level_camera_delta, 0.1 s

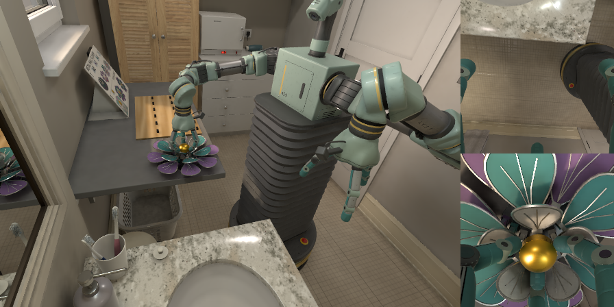R -139 572 834, 0 100 0, 24 0 -97, 41, tips 0 -28 146, 25 15 147, -24 15 146. L 280 369 415, 0 100 0, -79 0 61, 142, tips 0 82 147, 71 -41 147, -71 -41 147. Base. Camera 645, 5 58 81, 100 -9 0

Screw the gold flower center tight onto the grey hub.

R500496501500488500501t500500500i501500499m500500499 L500500500500500500500 B500500500
